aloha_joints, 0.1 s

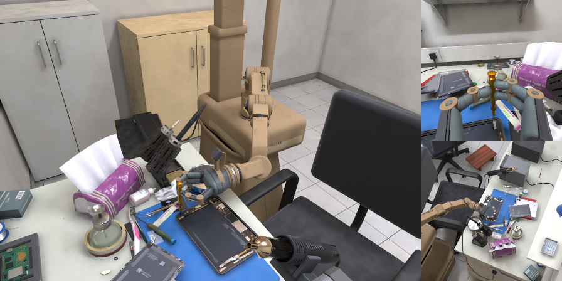R joints 35 82 35 94 -73 53, 403 -473 846, -5 -100 1, -100 5 -1, 2, tips 0 -7 107, 10 9 110, -10 9 110. Torso joints 274. Camera 892 -659 1337, -73 40 -55, 49 87 0
[0.609, 1.438, 0.614, 1.633, -1.279, 0.921, 0.02, 0.000, -0.007, 0.107, 0.010, 0.009, 0.110, -0.010, 0.009, 0.110, 0.274]

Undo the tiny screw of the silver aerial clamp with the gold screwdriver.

[0.609, 1.440, 0.616, 1.631, -1.281, 0.926, 0.00, 0.000, 0.008, 0.089, 0.010, -0.003, 0.103, -0.010, -0.003, 0.105, 0.274]
